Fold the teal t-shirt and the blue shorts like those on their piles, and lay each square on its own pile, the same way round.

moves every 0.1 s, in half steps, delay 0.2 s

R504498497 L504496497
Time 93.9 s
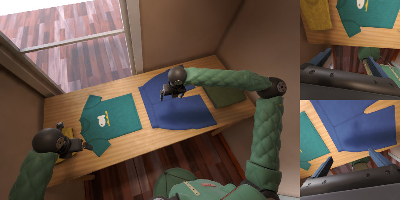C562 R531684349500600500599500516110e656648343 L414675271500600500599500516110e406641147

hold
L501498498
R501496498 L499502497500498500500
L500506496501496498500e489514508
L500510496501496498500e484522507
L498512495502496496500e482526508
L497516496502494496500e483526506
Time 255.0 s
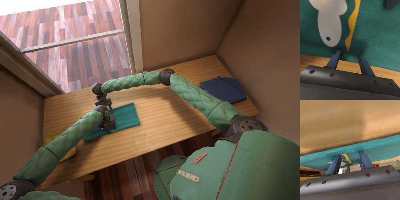C562 R417750347520577440595500532055e532686390 L428750318508597475595500533055e392634225

hold
hold
R503504501
hold
hold
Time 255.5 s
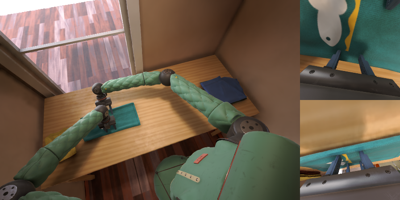C562 R417750347521577440595500532055e531686390 L428751318508597476595500533055e392634226

hold
R504502499501500502493 L502504499500500500493
L502502499
hold
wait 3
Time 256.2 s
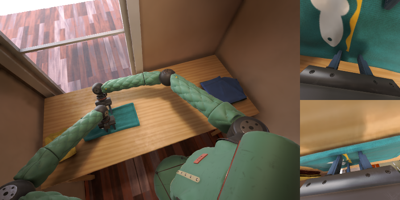C562 R417750347520577440595501532048e532686390 L427751318508597476595500533048e392634225

R503504501500500500495 L504500499500500500495
R503502501
L503502498
hold
R504504499501500502495 L504502499500500500495
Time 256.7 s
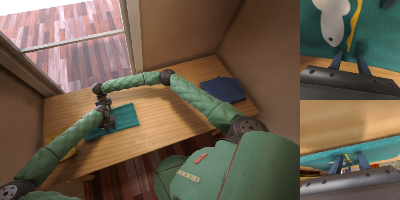C562 R417750347520577440595500532044e531686390 L428751318508597476595500533043e392634225

hold
R504502499
hold
R504504499500500500494 L503502498500500500495
hold
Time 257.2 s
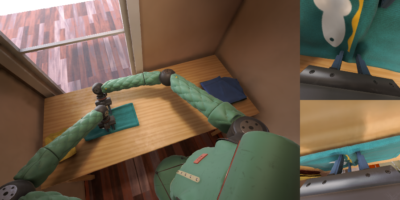C562 R417750347520577440595501532039e532686390 L428751318508597476595500533038e392634225

hold
hold
R503502498502500499495 L503502498500500500494
hold
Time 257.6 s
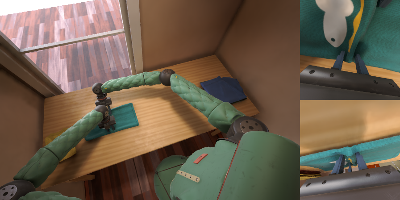C562 R417750347520577440595501532033e532686390 L428751318508597476595500532033e392634225

hold
R504504499
R504504499501500502494 L502502499500500500495
hold
